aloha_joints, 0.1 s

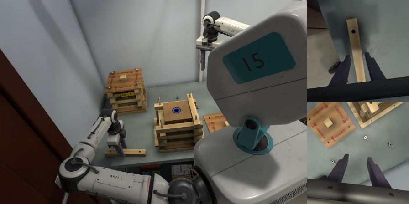R joints 125 16 -122 45 -53 101 83, 579 -209 269, 0 0 -100, 87 50 0, 53. L joints 112 59 -121 94 101 -78 93, 476 363 33, -1 0 -100, 89 -46 0, 42. Torso joints 272. Base. Camera -154 321 846, 73 -19 -66, -37 -92 -14
[1.962, 1.025, -2.120, 1.644, 1.761, -1.355, 1.632, 0.33, 2.182, 0.274, -2.124, 0.785, -0.917, 1.755, 1.453, 0.42, 0.272, 0.000, 0.000, 0.000]

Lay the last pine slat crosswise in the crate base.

[1.962, 1.026, -2.120, 1.644, 1.761, -1.355, 1.637, 0.02, 2.182, 0.274, -2.124, 0.785, -0.917, 1.755, 1.453, 0.42, 0.272, 0.000, 0.000, 0.000]
